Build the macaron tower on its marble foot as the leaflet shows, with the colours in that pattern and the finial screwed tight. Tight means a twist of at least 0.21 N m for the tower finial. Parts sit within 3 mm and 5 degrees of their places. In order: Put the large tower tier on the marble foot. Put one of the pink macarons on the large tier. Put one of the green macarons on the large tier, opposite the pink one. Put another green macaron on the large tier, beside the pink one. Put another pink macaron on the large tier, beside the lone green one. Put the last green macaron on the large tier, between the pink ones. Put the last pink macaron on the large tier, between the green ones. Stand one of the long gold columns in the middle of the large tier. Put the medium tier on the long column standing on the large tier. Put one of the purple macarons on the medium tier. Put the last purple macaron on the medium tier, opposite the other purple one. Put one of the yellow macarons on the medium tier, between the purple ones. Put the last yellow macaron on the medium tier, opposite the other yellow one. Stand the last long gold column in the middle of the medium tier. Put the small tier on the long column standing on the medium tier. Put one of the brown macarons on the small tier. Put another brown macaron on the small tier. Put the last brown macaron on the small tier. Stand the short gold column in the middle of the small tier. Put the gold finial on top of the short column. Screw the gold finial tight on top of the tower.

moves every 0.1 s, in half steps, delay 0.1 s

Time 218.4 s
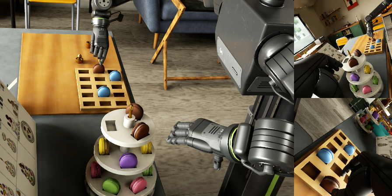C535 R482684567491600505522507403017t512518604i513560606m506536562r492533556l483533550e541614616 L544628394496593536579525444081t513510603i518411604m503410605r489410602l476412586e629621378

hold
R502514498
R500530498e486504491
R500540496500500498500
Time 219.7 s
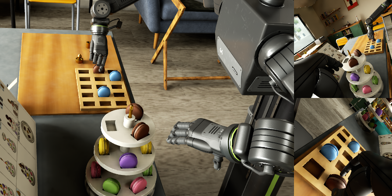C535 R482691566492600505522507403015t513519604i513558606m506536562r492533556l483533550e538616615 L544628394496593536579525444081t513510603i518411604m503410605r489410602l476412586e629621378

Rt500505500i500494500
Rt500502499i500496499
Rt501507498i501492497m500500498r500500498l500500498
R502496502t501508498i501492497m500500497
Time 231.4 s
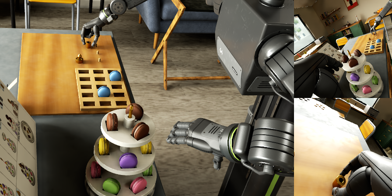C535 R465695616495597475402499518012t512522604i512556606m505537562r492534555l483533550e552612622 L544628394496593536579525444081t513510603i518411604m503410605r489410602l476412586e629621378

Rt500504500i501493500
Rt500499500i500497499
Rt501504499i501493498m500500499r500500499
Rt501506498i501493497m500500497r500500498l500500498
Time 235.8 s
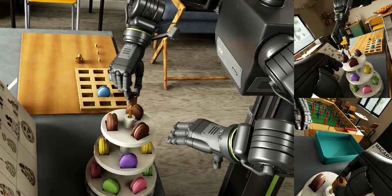C535 R510630435522597486444501417008t513524604i513551606m505537556r492534550l482534546e506592536 L544628394496593536579525444081t513510603i518411604m503410605r489410602l476412586e629621378

hold
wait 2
R502498506
hold
R502498506
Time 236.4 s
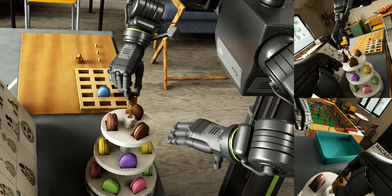C535 R510629435522597486444501417008t513524604i513551606m505537556r492534550l482534546e506593537 L544628394496593536579525444081t513510603i518411604m503410605r489410602l476412586e629621378

hold
hold
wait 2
R502500500498500504500
R502504498498500506500
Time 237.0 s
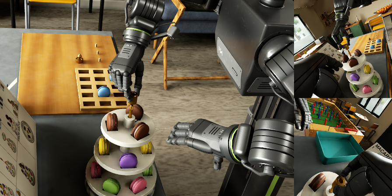C535 R510629436522597486444501417008t513524604i513551606m505537556r492534550l482534546e506593537 L544628394496593536579525444081t513510603i518411604m503410605r489410602l476412586e629621378

R502508498498500506500
R502510500
R502512502
R502514504
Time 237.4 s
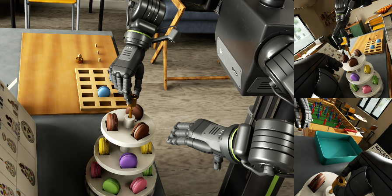C535 R510631435519597485444498417008t513524604i513551606m505537556r492534550l482534546e506593537 L544628394496593536579525444081t513510603i518411604m503410605r489410602l476412586e629621378

R502514504
R502514504
R502514502
R502514502
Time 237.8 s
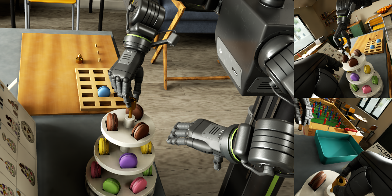C535 R510633435519597485444498417008t513524604i513551606m505537556r492534550l482534546e505594537 L544628394496593536579525444081t513510603i518411604m503410605r489410602l476412586e629621378

hold
hold
hold
hold
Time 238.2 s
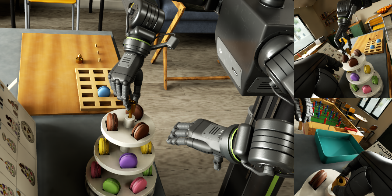C535 R510635435519597485444498417008t513524604i513551606m505537556r492534550l482534546e505595537 L544628394496593536579525444081t513510603i518411604m503410605r489410602l476412586e629621378

R502512504
R502524504
R502528504
R502524502
hold
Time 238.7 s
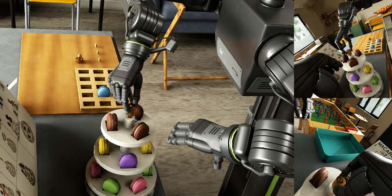C535 R510638435519597485444498417008t513524604i513551606m505537556r492534550l482534546e505597537 L544628394496593536579525444081t513510603i518411604m503410605r489410602l476412586e629621378

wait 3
Rt501503499i501497499
R500498504t500499500i500499500
Ri500501500
R496492508t500499500i500502500
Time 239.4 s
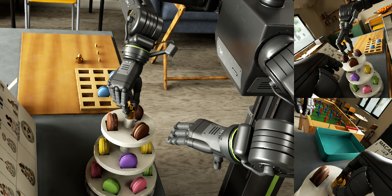C535 R510640435519597485444498417009t513523604i513552606m505537556r492534550l482534546e505598537 L544628394496593536579525444081t513510603i518411604m503410605r489410602l476412586e629621378

R487480515t500498500i500502500
R475464525t500497500i500503500e499478520
R464448534t500492500i499510499m500500502r500500502l500500501
R458440538t500490500i499512499m500499504r500499502l500499502
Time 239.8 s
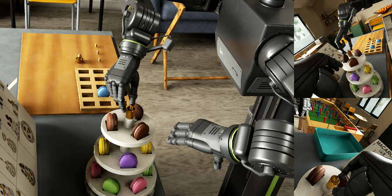C535 R507637437519597485444498417013t513520604i513554606m505537556r492534550l482534546e505597539 L544628394496593536579525444081t513510603i518411604m503410605r489410602l476412586e629621378

R460444536t500493500r500498503
R468456528t500497500i500505500m500500504r500499502l501499502
R481472517m500500503r500500502l501499502
R491486510l500500501
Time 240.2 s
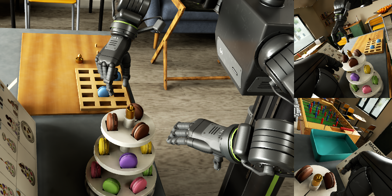C535 R501628442519597485444498417026t513513604i512565605m505536561r492533553l482533548e504593544 L544628394496593536579525444081t513510603i518411604m503410605r489410602l476412586e629621378

Rr500500501l500500501
R502498504r500500501l500500501
Rl500500501
hold
Ri500501500m500500501
Rt500495501i501507501m500501510
Rt500486501i504513501m499511528
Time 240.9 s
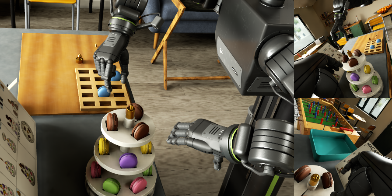C535 R500628443519597485444498417026t513513604i513566605m505536562r492533555l482533550e504593545 L544628394496593536579525444081t513510603i518411604m503410605r489410602l476412586e629621378

Rt500480500i505519500m499535540r500501501
Rt500482498i505517498m500546533
Ri504510498m501538517
Rm501525502
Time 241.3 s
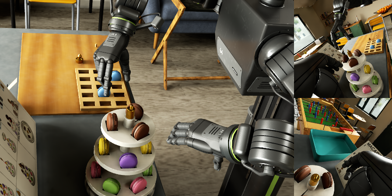C535 R500628443519597485444498417068t513495605i517585605m504564603r492534556l482533550e504593545 L544628394496593536579525444081t513510603i518411604m503410605r489410602l476412586e629621378

Rm501512499
hold
hold
hold
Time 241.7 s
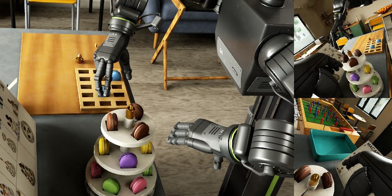C535 R500628443519597485444498417081t512490603i520587605m505590605r492534556l482533550e504593545 L544628394496593536579525444081t513510603i518411604m503410605r489410602l476412586e629621378

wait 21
R502498506t500502501i501500500
R497492522502500504500t500510501i500494500m500494500
R491490544506500508500t500516501i500489500m500488500
R481504581509502513500t500511501i500489500
R473528617511502517500i500490500m500488500e502500596
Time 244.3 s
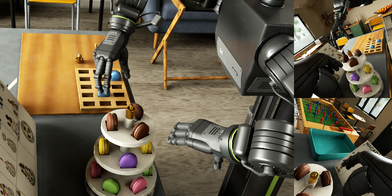C535 R499627445518597486444498417073t512497604i520581606m505584605r492534556l482533550e504592547 L544628394496593536579525444081t513510603i518411604m503410605r489410602l476412586e629621378

R466550642511502517500t500502499i500489500m500488500e507516621
R461564656511502517500t500502498i500496500m500488500e516522635
R461570660511502515500t500506499i500496500m500495500
R459572660509500513500t500502500i500499500
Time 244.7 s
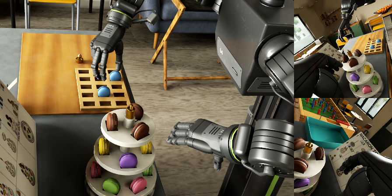C535 R494633465508599491443497418052t512505605i520568605m505569606r492534556l482533550e505594564 L544628394496593536579525444081t513510603i518411604m503410605r489410602l476412586e629621378

R459572660509498511500t500504500i500495499m500497499r500500499
R457572660510496509500t500501500i500498500m500498500
R456570662508494506500t500504500e565536620
R456570662508492506500t500501500e572530610
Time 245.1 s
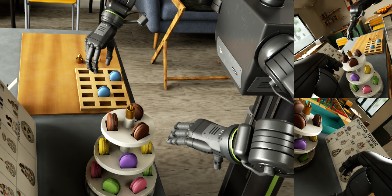C535 R486645490502600495444497417044t512509605i520565605m505566605r492534555l482533550e512600586 L544628394496593536579525444081t513510603i518411604m503410605r489410602l476412586e629621378

R454568664506492506500t500506500i500497500m500497500e576528603
R454566662504490504500t500502500i500499500m500500499r500500501e577524591
R452566661504488504500t500504500i500498500m500499500
R452564661504486502500t500500499i500501500m500502500
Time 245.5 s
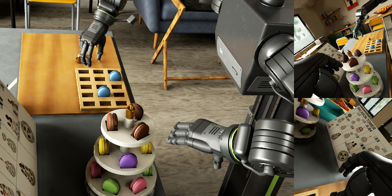C535 R479656516498600498448498415039t512513605i520564605m505564605r492534555l482533550e524605603 L544628394496593536579525444081t513510603i518411604m503410605r489410602l476412586e629621378

R450564663504486502500
R450562663502484502500t500499500
R450562665502480500500
R450560663500478500500
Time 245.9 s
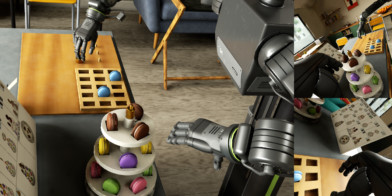C535 R471666541498600500455499411040t513513604i520565605m505566605r492534556l482533550e534609612 L544628394496593536579525444081t513510603i518411604m503410605r489410602l476412586e629621378

R450560663500474498500
R453562658500474498500e481524483
R460560644500472498500
R469558622502472500500
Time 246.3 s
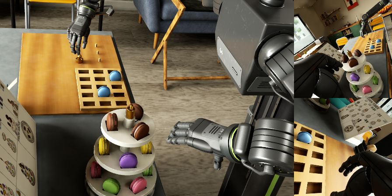C535 R462676567500600499467499406040t512513605i520565605m505566605r492534556l482533550e535613613 L544628394496593536579525444081t513510603i518411604m503410605r489410602l476412586e629621378

R483554587502476500500
R493548556502482502500
R500532528
hold
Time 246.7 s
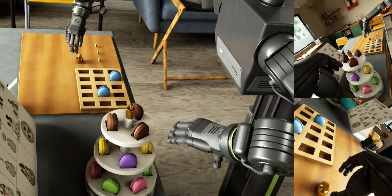C535 R458685584500600498480498402040t512513605i520565605m505566605r492534556l482533550e530618608 L544628394496593536579525444081t513510603i518411604m503410605r489410602l476412586e629621378

R502504502502498500500
R502500500
hold
hold
hold
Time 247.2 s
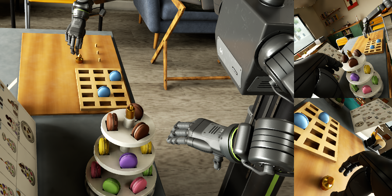C535 R458688585500600499482499402040t512513605i520565605m505566605r492534556l482533550e529619607 L544628394496593536579525444081t513510603i518411604m503410605r489410602l476412586e629621378

hold
R502498498
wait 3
R506512498
R508526496502498500500
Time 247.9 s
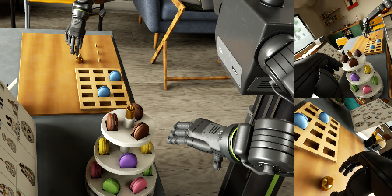C535 R458688585500600499482499402040t512513605i520565605m505566605r492534556l482533550e529619607 L544628394496593536579525444081t513510603i518411604m503410605r489410602l476412586e629621378

R512536497
R514540497
R514536499
R512530499
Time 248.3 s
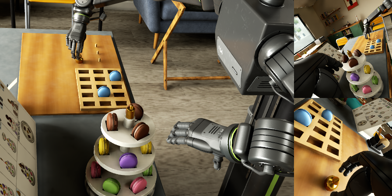C535 R460692585500600500483500402040t512513605i520565605m505566605r492534556l482533550e529621606 L544628394496593536579525444081t513510603i518411604m503410605r489410602l476412586e629621378

R510520499
hold
hold
hold
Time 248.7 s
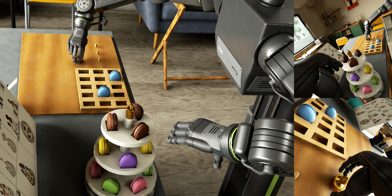C535 R461696584500600500483500402040t512513605i520565605m505566605r492534556l482533550e530623606 L544628394496593536579525444081t513510603i518411604m503410605r489410602l476412586e629621378

hold
Rt500505500i500495500m500495500
hold
Rt500505500i500495500m500495500
Rt500505500i500494500m500495500
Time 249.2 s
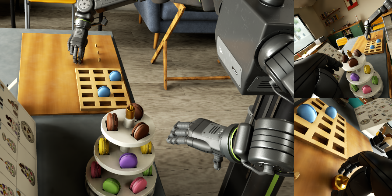C535 R461697584500600500483500402032t513516605i520561605m505562605r492534556l482533550e530623606 L544628394496593536579525444081t513510603i518411604m503410605r489410602l476412586e629621378

Rt500504500i500495500m500495500
Rt500504500i500494500m500495500
Rt500505500i500494500m500497500
Rt500502500i500499500m500499500
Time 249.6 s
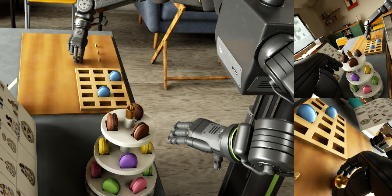C535 R461697584500600500483500402024t513520605i520556606m505557606r492534556l482533550e530623606 L544628394496593536579525444081t513510603i518411604m503410605r489410602l476412586e629621378

Rt500507499i500498499m500497499r500500499l500500499
Rt501509497i499497498m500496498r500500497l501500498
R502490502t501510497i499494498m500494498
R502472500l501500498
R504444492498502500500t500509498r499500498l500500498
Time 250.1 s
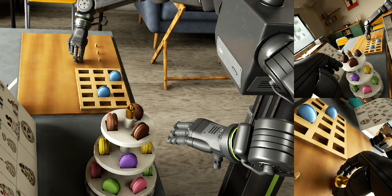C535 R461696584500600500483500402022t513521604i520555605m506557605r492534553l483533548e530623606 L544628394496593536579525444081t513510603i518411604m503410605r489410602l476412586e629621378

R509416479498504500500r499500498l500500498e520454529
R517400451498508498500
R531398416498508496500i500496499r500500498l500501498
R541406382496508496500
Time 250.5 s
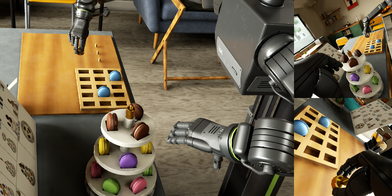C535 R462684580500600500480500402022t512521604i520554605m506556605r491534551l482533546e533617610 L544628394496593536579525444081t513510603i518411604m503410605r489410602l476412586e629621378

R548418363496508496500
R551426353496508496500t501509498r500501498l500501499
R553432349496508496500e490480495
R553436345496506496500e479478487
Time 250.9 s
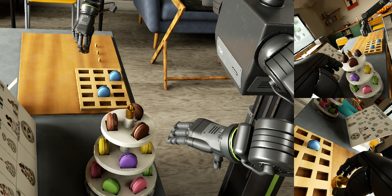C535 R469671559503600499475500403022t512521604i521554605m506556605r492534549l482534544e536612614 L544628394496593536579525444081t513510603i518411604m503410605r489410602l476412586e629621378

R555438345496506498500e469480478
R555440345496506498500e458482467
R555442345e448478459
R555442345496504498500
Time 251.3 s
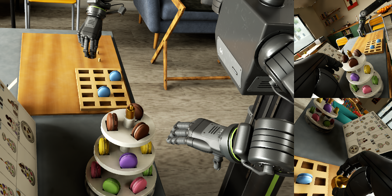C535 R478661534504600498472499404022t512521604i521554605m506556605r492535549l482534544e533608611 L544628394496593536579525444081t513510603i518411604m503410605r489410602l476412586e629621378

R555442345496504498500
R555442345498506500500
R555442345498506500500e427462408
R555442345498506500500
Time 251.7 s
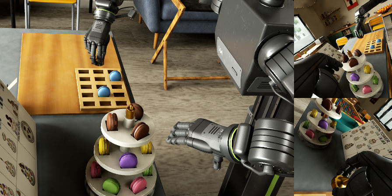C535 R486652509505600497469499405022t512521604i521554605m506556605r492535549l482534544e522605602 L544628394496593536579525444081t513510603i518411604m503410605r489410602l476412586e629621378

R555442347498506500500t502509498i499496499r500501499
R555440347498506502500
R555440347500508502500
R555440347500508502500e457452353
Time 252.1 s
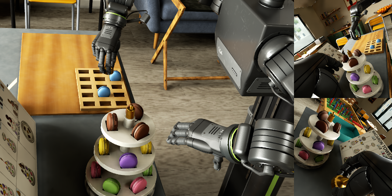C535 R494643484504600497466499406022t513521604i520554605m506556605r492536548l482534544e511598584 L544628394496593536579525444081t513510603i518411604m503410605r489410602l476412586e629621378

R555440347500508504500e469450346
R553442347500508504500e483448343
R553444349502510504500e497452340
R550450357502510504500e511456344
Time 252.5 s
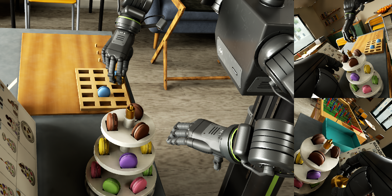C535 R502634459503600498462500407022t514521604i520554605m506556605r492536548l482534544e505590560 L544628394496593536579525444081t513510603i518411604m503410605r489410602l476412586e629621378

R548458369502512506500e523462355
R538478394502510504500e525474383
R526502427500510504500e519492417
R514516461
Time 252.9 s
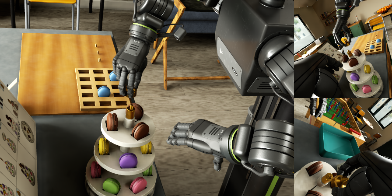C535 R510629438501600501457501410022t514521604i520554605m506556605r492536548l482534544e508583537 L544628394496593536579525444081t513510603i518411604m503410605r489410602l476412586e629621378

hold
R502506498
hold
hold
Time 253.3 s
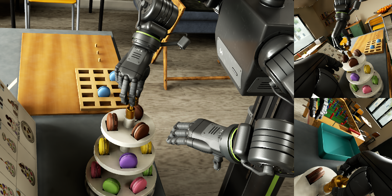C535 R511631435500600500455500411022t514521604i520554605m506556605r492536548l482534544e509584531 L544628394496593536579525444081t513510603i518411604m503410605r489410602l476412586e629621378

hold
hold
hold
R502498506
hold
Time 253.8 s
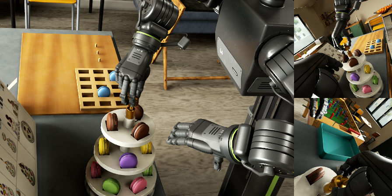C535 R511631435500600500455500411022t514521604i520554605m506556605r492536548l482534544e509584531 L544628394496593536579525444081t513510603i518411604m503410605r489410602l476412586e629621378

Rt500509498
hold
hold
R502500502
